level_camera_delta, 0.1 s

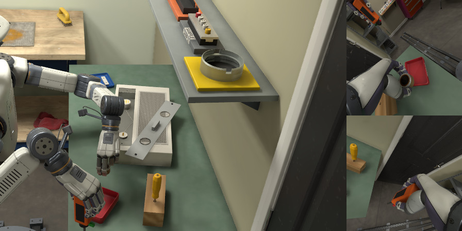R -147 880 806, 0 100 0, 97 0 -24, 35, tips 19 22 124, 21 73 126, 4 72 125, -12 70 122, -28 68 109. L -142 1045 1142, 0 100 1, 0 -1 100, 39, tips 15 -20 124, 24 -74 125, 6 -74 125, -10 -42 56, -22 -42 51. Base. Camera 1179, 6 57 82, 99 -10 0

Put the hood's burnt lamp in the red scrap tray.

R499499500500500500485t499534488i500480495m500489497r501495499l500500500 L492505447499490499485t502482496i499509498m500508498r500500500l500500500 B500500500
